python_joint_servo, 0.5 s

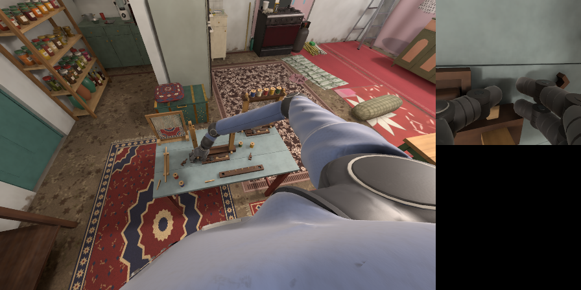R joints 62 39 -103 94 -36 -16 53, 708 -104 33, 17 36 -92, 16 91 39, 15, tips 0 -19 176, 15 18 178, -15 18 178. Torso joints 909. Base. Head -23 53. Camera 125 -36 996, 54 -23 -81, -40 -92 0
arm.servo_j([1.080, 0.687, -1.801, 1.638, -0.622, -0.283, 0.932])
arm.gripper.move(0.015)
arm.move_thumb(0.000, -0.019, 0.176)
arm.move_index(0.015, 0.018, 0.178)
arm.move_middle(-0.015, 0.018, 0.178)
torso.move(0.909)
base.move(0.000, 0.000, 0.000)
head.move(-0.407, 0.933)

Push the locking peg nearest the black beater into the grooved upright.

arm.servo_j([1.093, 0.727, -1.791, 1.731, -0.656, -0.334, 0.976])
arm.gripper.move(0.044)
arm.move_thumb(0.000, -0.035, 0.176)
arm.move_index(0.015, 0.031, 0.178)
arm.move_middle(-0.015, 0.030, 0.178)
head.move(-0.405, 0.933)
